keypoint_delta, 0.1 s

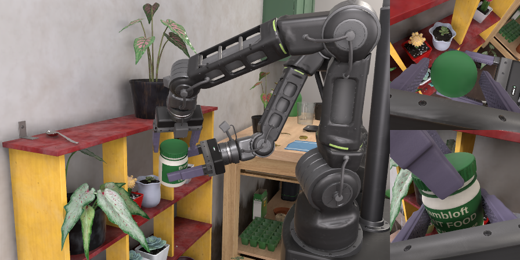R -64 305 1031, -97 24 -6, -15 -34 93, 79. L -53 238 1009, -13 73 67, 98 -3 21, 88. Camera 485, 0 19 98, 100 -1 0

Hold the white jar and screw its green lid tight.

R500500500499496507501502492 L500490513499518483503523468
